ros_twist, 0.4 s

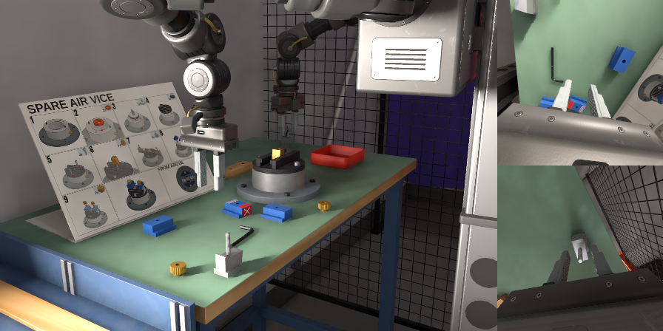R 556 -466 53, 0 0 -100, -43 -90 1, 40. L 396 270 107, 1 0 -100, 99 -10 1, 32. Base. Camera -156 1120 427, 46 -84 -27, -88 -47 -2

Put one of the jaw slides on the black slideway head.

right_twist: {linear: {x: -0.001, y: 0.000, z: -0.036}, angular: {x: 0.00, y: 0.00, z: 0.00}}
right_gripper: {position: 0.040}
left_twist: {linear: {x: 0.000, y: 0.000, z: 0.000}, angular: {x: 0.00, y: 0.00, z: 0.00}}
left_gripper: {position: 0.032}
cmd_vel: {linear: {x: 0.000, y: 0.000}, angular: {z: 0.000}}
